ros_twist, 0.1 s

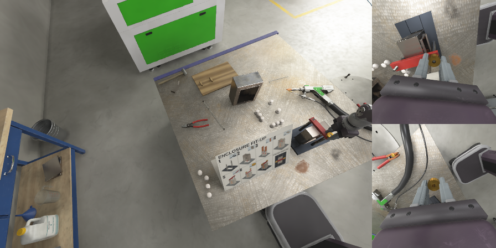R 336 -417 217, 0 0 -100, -92 40 0, 29. L 475 -124 177, -1 1 -100, -90 44 1, 29. Base. Camera 425 590 1014, 45 -5 -89, -36 -93 -13

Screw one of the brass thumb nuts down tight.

right_twist: {linear: {x: 0.000, y: 0.000, z: 0.000}, angular: {x: 0.00, y: 0.00, z: 0.00}}
right_gripper: {position: 0.000}
left_twist: {linear: {x: 0.000, y: 0.000, z: 0.000}, angular: {x: -0.03, y: 0.00, z: -1.96}}
left_gripper: {position: 0.000}
cmd_vel: {linear: {x: 0.000, y: 0.000}, angular: {z: 0.00}}
